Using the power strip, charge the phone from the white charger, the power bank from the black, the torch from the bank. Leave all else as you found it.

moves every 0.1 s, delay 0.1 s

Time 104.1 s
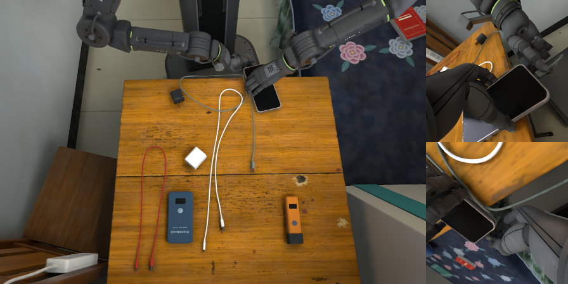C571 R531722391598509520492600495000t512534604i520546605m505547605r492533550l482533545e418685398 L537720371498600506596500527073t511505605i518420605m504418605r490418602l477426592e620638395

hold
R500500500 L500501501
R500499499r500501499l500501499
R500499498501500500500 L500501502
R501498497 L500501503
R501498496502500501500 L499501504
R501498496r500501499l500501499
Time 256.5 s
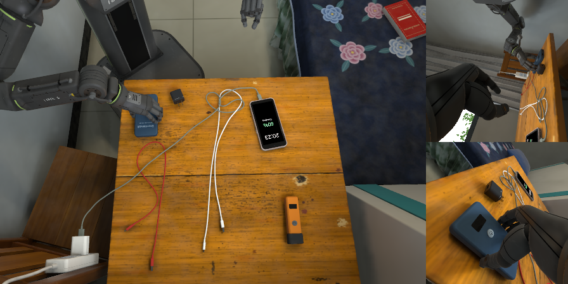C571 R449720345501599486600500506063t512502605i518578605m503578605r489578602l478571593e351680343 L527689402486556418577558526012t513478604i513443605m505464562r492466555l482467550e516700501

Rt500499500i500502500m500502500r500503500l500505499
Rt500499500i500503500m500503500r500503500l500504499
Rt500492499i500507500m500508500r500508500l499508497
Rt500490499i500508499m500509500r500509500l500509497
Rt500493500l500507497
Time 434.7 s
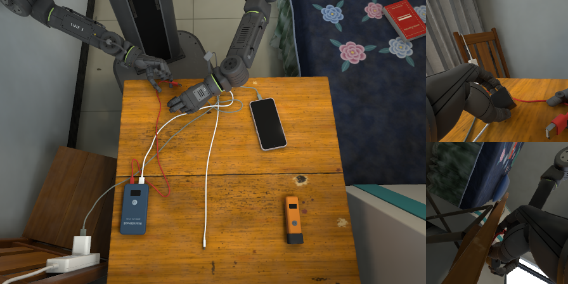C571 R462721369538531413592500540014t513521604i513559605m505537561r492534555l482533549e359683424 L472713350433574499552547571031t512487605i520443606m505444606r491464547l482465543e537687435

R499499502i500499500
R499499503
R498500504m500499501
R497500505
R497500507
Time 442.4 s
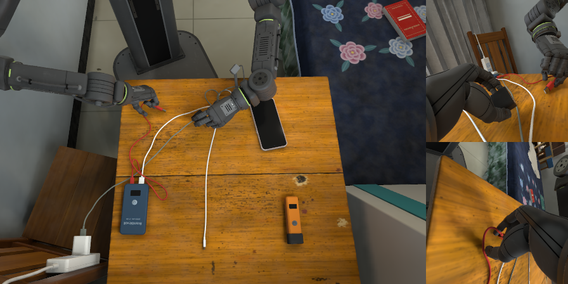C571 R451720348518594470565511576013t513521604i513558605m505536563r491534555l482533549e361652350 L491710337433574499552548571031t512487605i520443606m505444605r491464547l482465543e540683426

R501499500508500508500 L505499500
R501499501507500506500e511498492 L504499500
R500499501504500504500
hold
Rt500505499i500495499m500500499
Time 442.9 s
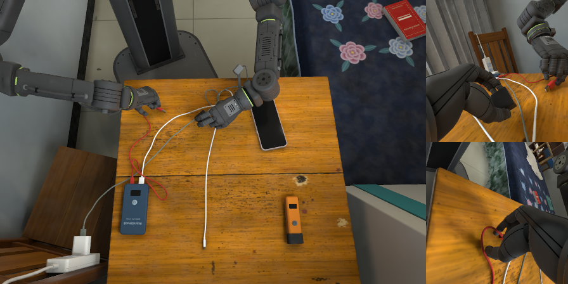C571 R451719349509598482563509577013t513521604i513558605m505536563r491534555l482533549e365652347 L493710337433574499552548571031t512487605i520443606m505444605r491464547l482465543e540683425

Rt501512497i502488497m500500498r500500498l501500498
Rt501518495i502482494m500500497
Rt499495501i499505501m500500501r500500501l500500501
hold
hold
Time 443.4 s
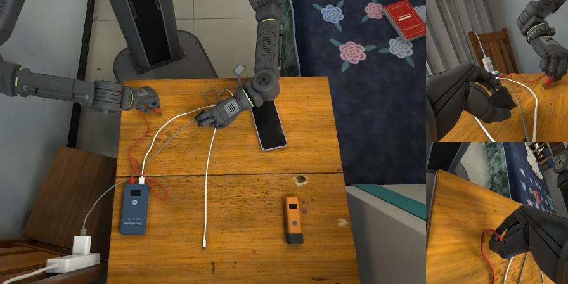C571 R451719349508598482563509577000t513533602i514546602m506536560r492534554l482533548e366651347 L493710337433574499552548571031t512487605i520443606m505444605r491464547l482465543e540683425

hold
hold
hold
hold
R502499502498500503500
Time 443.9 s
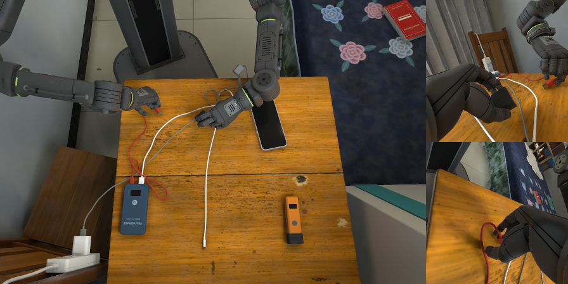C571 R451719349508598482563509577013t512521604i513557605m506536562r491534556l482533550e366651347 L493710337433574499552548571031t512487605i520443606m505444605r491464547l482465543e540683425

R503499503496500506500
R504498505494500508500
R504498505493500509500
R504498505492501509500
R505498504492501510500
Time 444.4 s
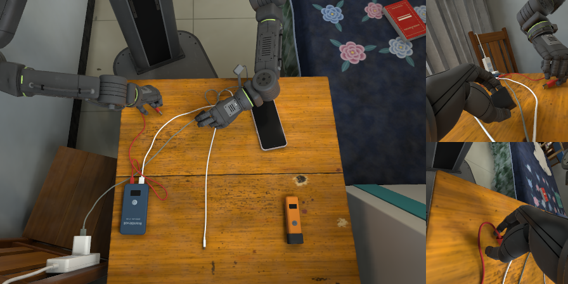C571 R452719349501597477562517576013t512521604i513557605m506536562r491534556l482533550e369652345 L493710337433574499552548571031t512487605i520443606m505444605r491464547l482465543e540683425

R505498505492501510500
R505498505492501510500
R504496504495502509500
R504493503498504508500
R504490503502506507500 Lt503475494
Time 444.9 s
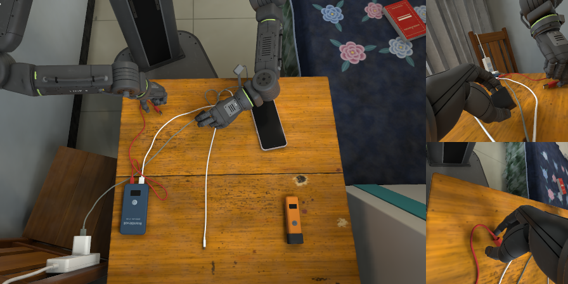C571 R453719351487594467560533573013t512521604i513557605m506536562r491534556l482533550e376653342 L493710337433574499552548571031t512487605i520443606m505444605r491464547l482465543e540683425

R504489503505508505500
R503488502506509502500
R503487501507510499500
R503485501509511495500
R503484501510513491500
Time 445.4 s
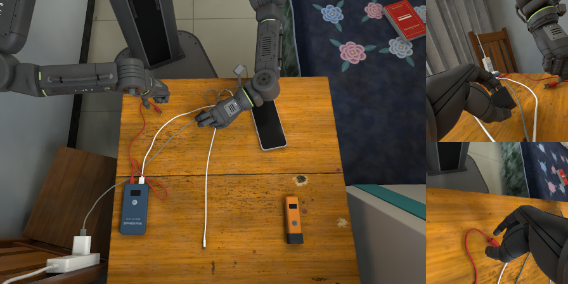C571 R455714352479594474565533568013t512521604i513557605m506536562r491534556l482533550e378652341 L493710337433574499552548571031t512487605i520443606m505444605r491464547l482465543e540683425

R502483500511513489500
R502484500510513489500
R502486500509511490500
R502489500507509492500
R501493500504506495500
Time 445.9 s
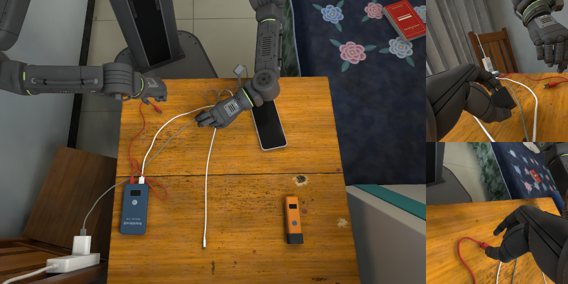C571 R456709352487599489578516560013t512521604i513557605m506536562r491534556l482533550e371650343 L493710337433574499552548571031t512487605i520443606m505444605r491464547l482465543e540683425

hold
R500498501
hold
hold
hold
R500498501 L500497501e503495498
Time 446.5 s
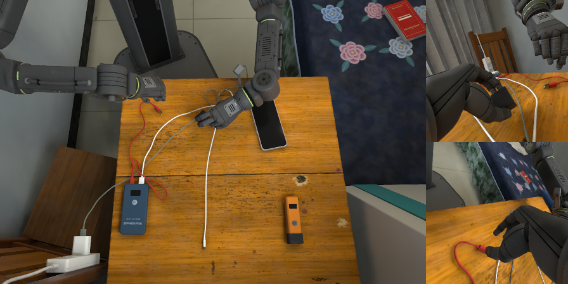C571 R456707352493600495583509555013t512521604i513557605m506536562r491534556l482533550e369650344 L493710337433574499552548571031t512487605i520443606m505444605r491464547l482465543e540683425

R500491501e501490499 L500490501e503488498
R500482501e501481499 L500481501e502480498
R500474501e500474499 L500473501e500474498
R500472501e501472500 L500471501e499471498
R500475501e501474500 L500474501e499474498
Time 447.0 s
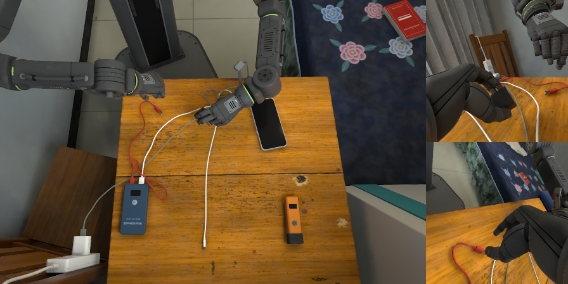C571 R457701352493600495583509555013t512521604i513557605m506536562r491534556l482533550e369645344 L493704337433574499552548571031t512487605i520443606m505444605r491464547l482465543e541678425

R500483501 L500483501e499482498
hold
hold
hold
hold
R499501501497499498500i500499500 L499499501
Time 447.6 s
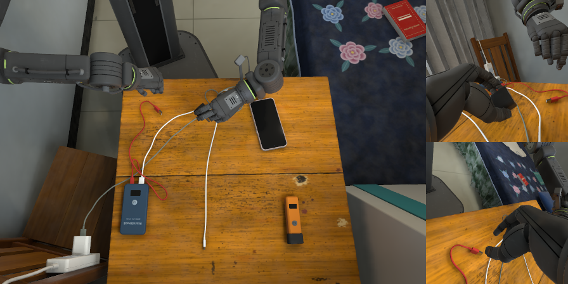C571 R457696352492600495583509555013t512521604i513557605m506536562r491534556l482533550e369638344 L493699337433574499552548571031t512487605i520443606m505444605r491464547l482465543e541671425

R499503501493498495500t501509498i501492498m500500499r500500499l501500499 L497501500
R499506502489497492500t500502500i500498500m499500500r500499500l501500500 L496503500
R498508503486496490500t501509498i501492498m500500499r500500499 L495504499
R498510502483495488500t502519493i503482493m500500498r500500498l500500498 L495504499
R498511503482494487500t500501500i500498500m500500501r500500501l500500501 L495504499
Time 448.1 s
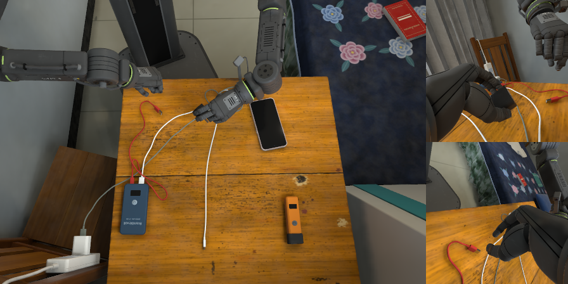C571 R456697352498599487582509556007t513525604i513553605m505536562r492534555l482533550e366639346 L492700336433574499552548571031t512487605i520443606m505444605r491464547l482465543e540671425

R498511502481494487500t499491503i498509503m500500501r500500501l500500501 L495505499
R498512503480494487500 L494505499
R497512503480494486500 L494506499
R497512503480494486500 L493506498
R498512502480494486500i500501500 L493507498
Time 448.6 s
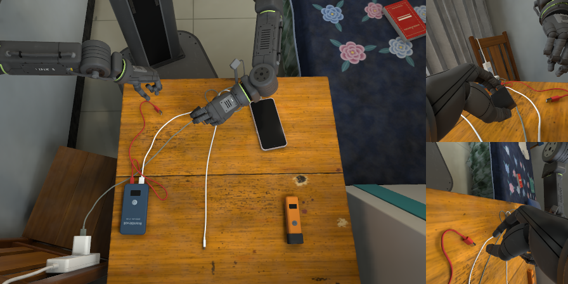C571 R456702351519590460579510560008t512524604i513554605m505536562r492534556l482533550e360641352 L490702336433574499552548571031t512487605i520443606m505444605r491464547l482465543e538672424

R498513502480494486500 L493507498
R498513502480494486500 L493507498
R498513502480494486500 L493507498
R498513502480494486500 L494507499t501475494m499512495
R498514502480494486500 L494506499500501499500
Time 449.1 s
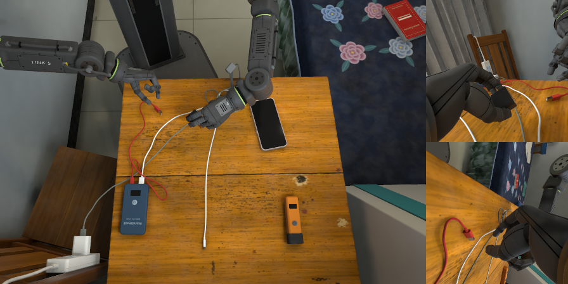C571 R456707351539571441576512564009t512523605i513554605m505536562r492534556l482533550e354646360 L487705334433574499552548571031t512487605i520443606m505444605r491464547l482465543e536673422

R498514502479493486500 L494506499
R498514502480494487500 L494505499
R498513502481494488500 L495504499500500500500
R498513501482495489500 L496504499
R498515501485496491500 L496504499
